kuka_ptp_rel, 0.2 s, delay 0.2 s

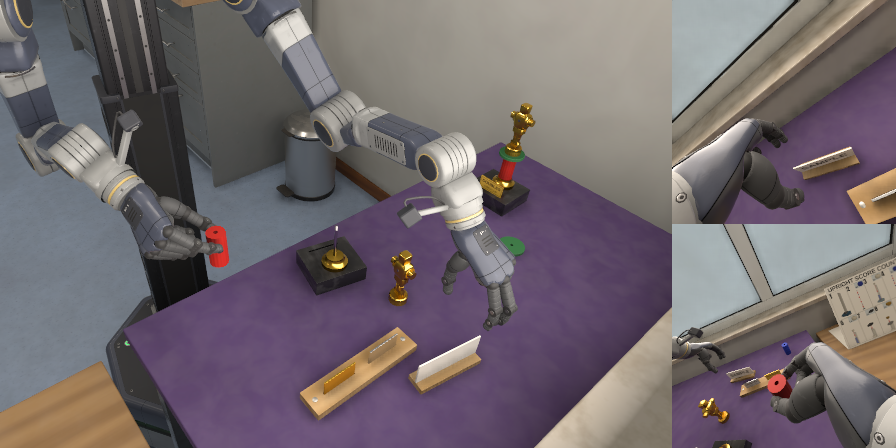R joints 19 -10 -33 121 17 -51 45, 440 -2 226, 24 81 -53, 96 -29 0, 13, tips 15 26 125, 15 64 126, 7 45 63, -10 42 56, -22 42 51. L joints 27 47 -26 60 13 -66 10, 665 336 143, 0 -1 -100, -97 -23 0, 71, tips 15 -3 124, 24 -90 125, 7 -90 125, -10 -40 66, -21 -39 60. Torso joints 665. Base. Camera 1041 -137 774, -66 38 -65, 47 88 5

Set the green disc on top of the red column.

R: PTP_REL {A1 -0.15, A2 0.13, A3 -0.42, A4 -0.05, A5 -0.70, A6 0.08, A7 0.62}
R: GRIP(0.0)
L: PTP_REL {A1 0.17, A2 0.02, A3 0.10, A4 -0.19, A5 0.22, A6 0.16, A7 -0.29}
L: GRIP(71.8)
SET_base({forward 0.0, left 7.8, turn_left 1.88})
